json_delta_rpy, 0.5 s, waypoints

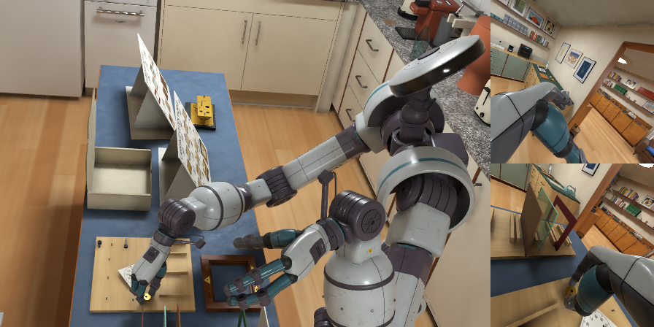R 690 237 33, 3 3 -100, 55 84 4, 10, tips 21 35 153, 24 77 155, 8 54 85. L 470 636 609, 90 3 -44, -2 -99 -11, 119, tips 21 14 152, 30 -130 154, 6 -130 154. Base. Camera 520 1418 1396, -3 -81 -58, -99 -7 15

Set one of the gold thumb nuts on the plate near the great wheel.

{"right": {"position": {"x": 9.9, "y": -7.5, "z": 45.9}, "grip": 0.00, "thumb": {"thumb_x": 0.2, "thumb_y": 5.4, "thumb_z": -1.0}, "index": {"index_x": 0.7, "index_y": -5.5, "index_z": -1.3}, "middle": {"middle_x": 0.0, "middle_y": 1.2, "middle_z": -3.4}}, "left": {"position": {"x": 0.1, "y": -0.2, "z": 0.4}, "rotation": {"roll": 0.1, "pitch": -0.1, "yaw": 0.2}}}
